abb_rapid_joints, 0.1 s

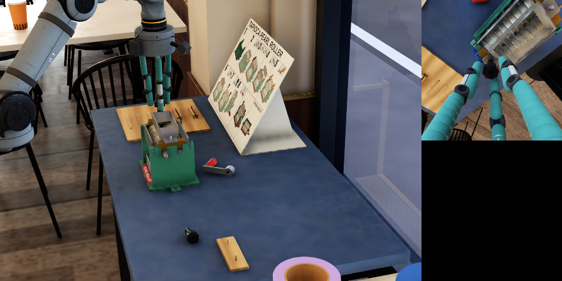R joints 21 -53 39 66 -26 90 -172, 579 180 180, -1 0 -100, -3 -100 0, 35. Torso joints 723. Base. Camera 317 -1519 880, 21 88 -43, 97 -24 -4
MoveAbsJ [20.8,-53.2,39.0,65.9,-26.4,89.9,-172.3], vmax, fine, tool0;
g_MoveTo 35.3;
Set_torso [723.2];
Set_base [0.0,0.0,0.0];

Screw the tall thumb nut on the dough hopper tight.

MoveAbsJ [20.5,-52.8,39.3,65.4,-26.5,90.1,-171.0], vmax, fine, tool0;
g_MoveTo 17.3;
Set_base [0.0,-0.1,0.0];
